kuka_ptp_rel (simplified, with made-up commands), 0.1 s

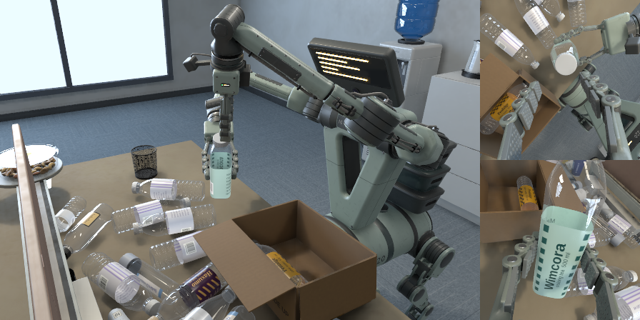R joints 119 57 -114 116 -58 26 -22, 562 -42 923, 38 78 -50, 90 -43 1, 58. L joints 115 14 -74 49 -63 115 -163, 585 38 1087, -15 -31 -94, -52 -78 34, 62. Torso joints 225. Camera 979 773 1388, -46 -78 -43, -86 50 0

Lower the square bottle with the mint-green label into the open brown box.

R: PTP_REL {A1 1.22, A2 -1.48, A3 0.11, A4 -0.40, A5 -0.75, A6 1.66, A7 1.84}
R: GRIP(51.5)
L: PTP_REL {A1 0.90, A2 3.01, A3 -1.97, A4 2.50, A5 1.69, A6 0.19, A7 1.65}
